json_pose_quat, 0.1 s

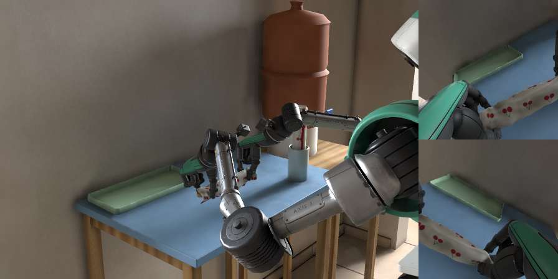R 618 -67 97, 8 21 -97, 100 -4 8, 6, tips 14 29 125, 17 56 127, 6 44 68, -10 42 61, -22 41 55. L 620 98 98, 6 -24 -97, -100 3 -7, 22, tips 16 -19 125, 15 -68 126, 7 -44 64, -10 -42 57, -22 -41 53. Base. Camera -282 1044 665, 65 -70 -31, -73 -68 -1
{"right": {"position": [0.618, -0.067, 0.097], "rotation": [0.049, -0.712, -0.693, -0.104], "gripper": 0.006, "thumb": [0.014, 0.029, 0.125], "index": [0.017, 0.056, 0.127], "middle": [0.006, 0.044, 0.068], "ring": [-0.010, 0.042, 0.061], "little": [-0.022, 0.041, 0.055]}, "left": {"position": [0.620, 0.098, 0.098], "rotation": [0.062, 0.689, -0.714, 0.108], "gripper": 0.022, "thumb": [0.016, -0.019, 0.125], "index": [0.015, -0.068, 0.126], "middle": [0.007, -0.044, 0.064], "ring": [-0.010, -0.042, 0.057], "little": [-0.022, -0.041, 0.053]}, "base": [0.000, 0.000, 0.000]}

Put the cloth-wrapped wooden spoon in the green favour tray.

{"right": {"position": [0.619, -0.067, 0.096], "rotation": [0.050, -0.712, -0.693, -0.103], "gripper": 0.000, "thumb": [0.016, 0.039, 0.123], "index": [0.018, 0.046, 0.124], "little": [-0.021, 0.040, 0.055]}, "left": {"position": [0.619, 0.098, 0.098], "rotation": [0.062, 0.688, -0.715, 0.108], "gripper": 0.007, "thumb": [0.015, -0.031, 0.123], "index": [0.016, -0.056, 0.124]}}
